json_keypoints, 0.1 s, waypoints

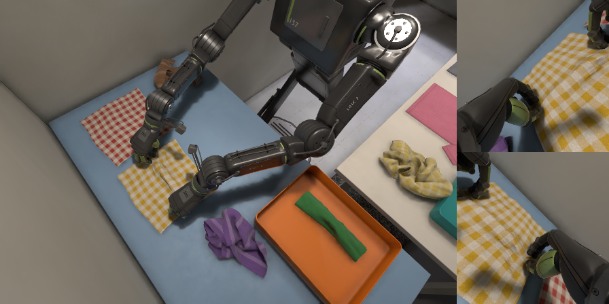R 662 -106 14, 4 1 -100, 98 18 4, 9, tips 16 36 123, 23 60 125, 6 60 124, -10 41 60, -22 40 55. L 675 107 14, 2 -1 -100, -98 17 -2, 11, tips 16 -36 123, 24 -62 125, 6 -63 125, -10 -41 64, -22 -40 58. Base. Camera 745 349 830, -34 -32 -88, -76 65 5
{"right": {"points": [658.1, -107.4, 134.0, 648.3, -108.5, 13.6, 676.6, -103.5, 14.7], "thumb": [15.6, 36.3, 122.7], "index": [23.2, 60.4, 124.9], "middle": [6.2, 59.8, 124.4], "ring": [-10.1, 41.0, 60.3], "little": [-21.5, 40.3, 54.8]}, "left": {"points": [672.8, 108.3, 134.2, 660.0, 110.2, 13.9, 690.9, 104.7, 14.6], "thumb": [15.5, -36.2, 122.9], "index": [23.7, -61.8, 125.0], "middle": [6.0, -63.4, 124.8], "ring": [-9.9, -40.7, 64.0], "little": [-21.7, -39.8, 58.0]}, "base": [0.0, 0.0, 0.000]}

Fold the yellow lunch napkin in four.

{"right": {"points": [659.2, -106.9, 131.1, 644.1, -109.2, 10.7, 679.7, -102.8, 11.5], "thumb": [14.6, 31.0, 124.7], "index": [23.2, 61.6, 124.9], "middle": [6.2, 62.9, 125.4], "ring": [-10.0, 39.0, 64.2], "little": [-21.4, 40.5, 56.4]}, "left": {"points": [672.8, 109.4, 130.6, 657.0, 111.9, 10.3, 693.2, 105.5, 11.0], "thumb": [15.5, -31.2, 123.9], "index": [23.0, -61.8, 124.8], "middle": [5.8, -63.3, 124.4], "ring": [-9.9, -40.7, 66.0], "little": [-20.7, -38.8, 58.9]}, "base": [-1.0, -0.1, 0.000]}
